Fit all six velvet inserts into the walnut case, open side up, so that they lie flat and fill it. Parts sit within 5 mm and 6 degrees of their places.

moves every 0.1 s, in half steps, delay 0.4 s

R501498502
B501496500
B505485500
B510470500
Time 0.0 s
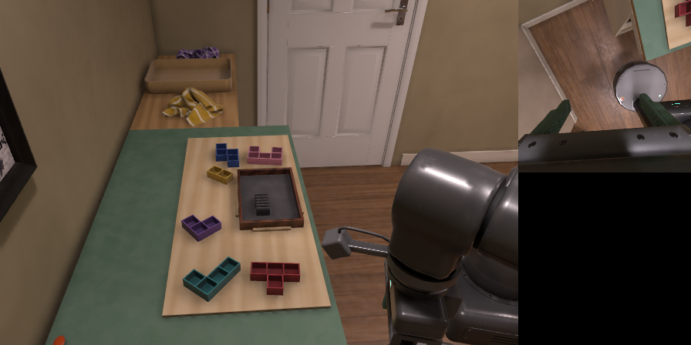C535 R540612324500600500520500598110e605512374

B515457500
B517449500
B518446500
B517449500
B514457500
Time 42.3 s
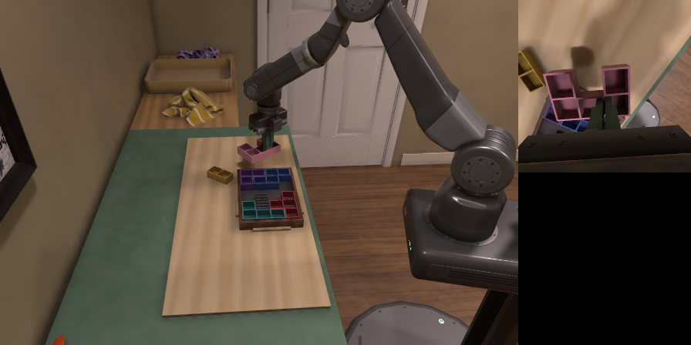C535 R505664519500600500574500567002e553540473

R490498463500424500500
R490498463500424500500
R490498463500426500500
R490498463500426500500
R492498463500426500500
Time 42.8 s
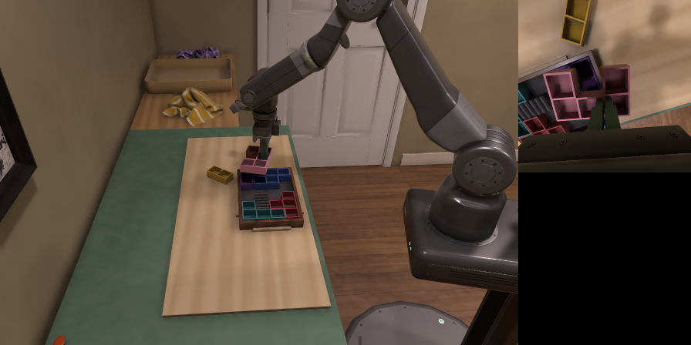C535 R502664509500600500513500599002e552538468

R492498463500424500500
R490498463498424501500
R490502463500426500500
R493504464500426500500
R493510464500428500500
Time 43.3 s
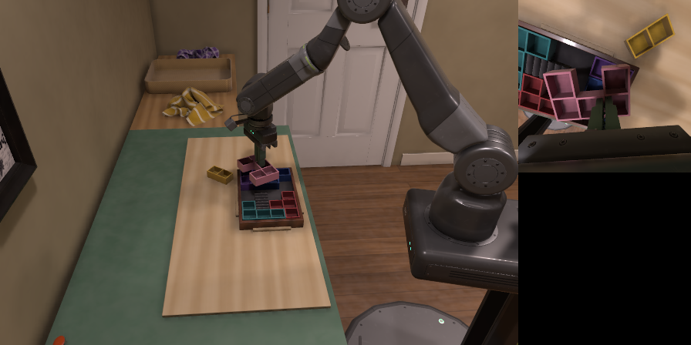C535 R499664499501600500445500583002e551537462

R492516467500432500500
R493518473500444500500
R496514480498460501500
R498506488499476503500
R501502496501488502500
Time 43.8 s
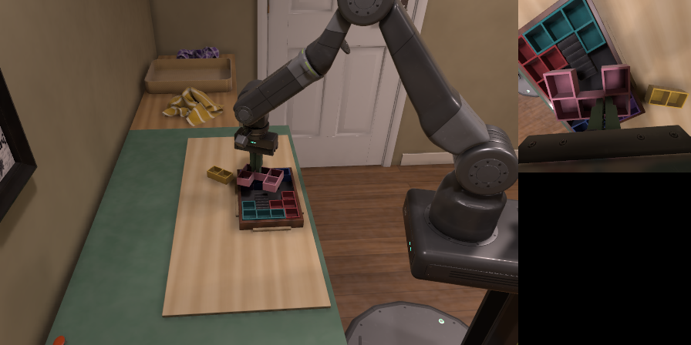C535 R497665489500600500404500527002e549537457

R501500497
hold
hold
hold
hold
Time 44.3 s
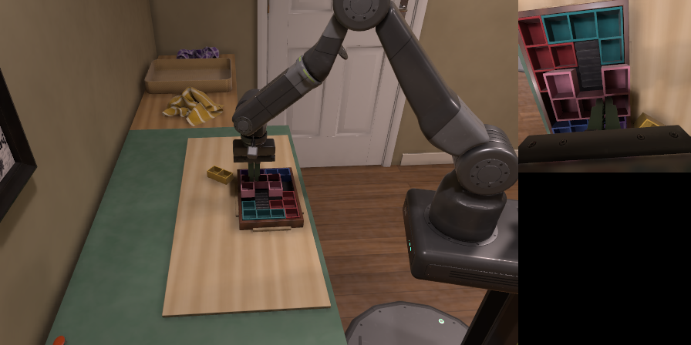C535 R495668485500600500400500494002e547539455

hold
R503498501
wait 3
R502502499
R500506500
R500512500
R502516499
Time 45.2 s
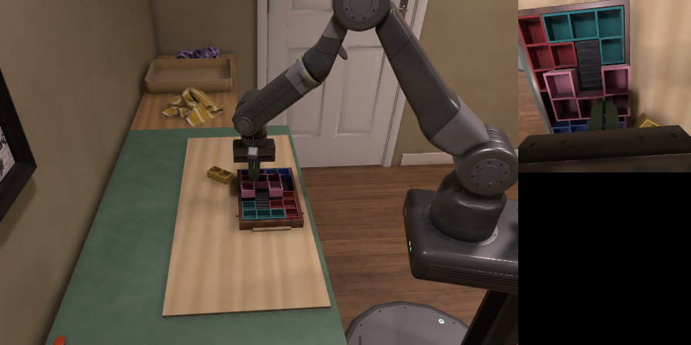C535 R495669485500600500400500494002e547539455

R502522499
R502526499
R502524499
R502520499
R502510499
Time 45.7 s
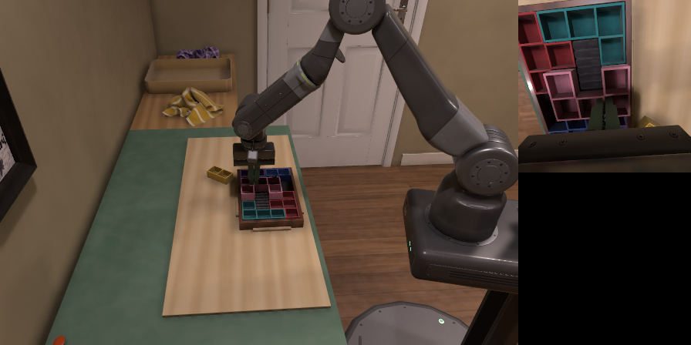C535 R495672485500600500400500494002e545540455

R502504499500500500518
hold
hold
hold
hold
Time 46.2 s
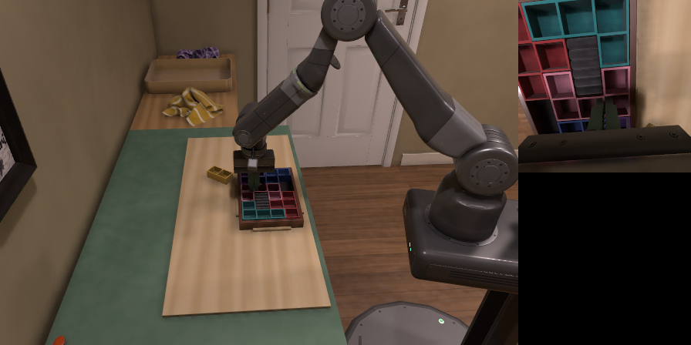C535 R495677485500600500400500494002e542544456

hold
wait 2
R502492499
R502484499
R500470500
R497458503500502500500
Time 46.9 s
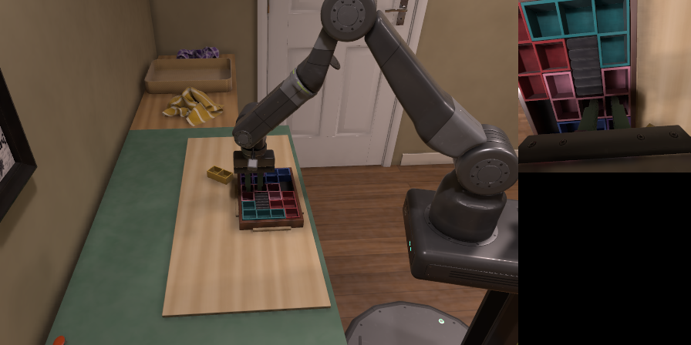C535 R495678485500600500400500494020e542544456

R484454516500512500500
R465460530500526500500
R446474547500540500500
R431490560500550500500
R426506564500554500500
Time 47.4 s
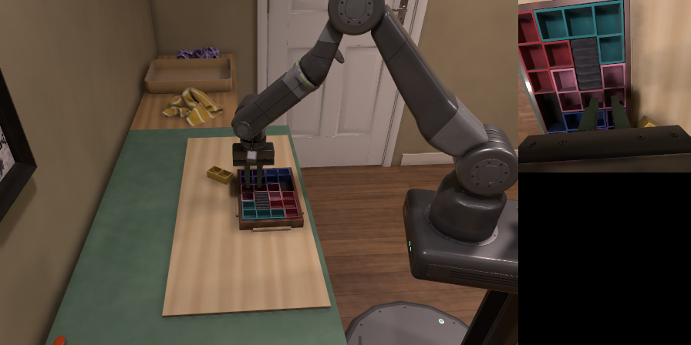C535 R494670486500600500400500495020e545541455

R429514560500552500500
R444514549500542500500
R459510536501530502500
R477506520501518502500
R490502509501510502500
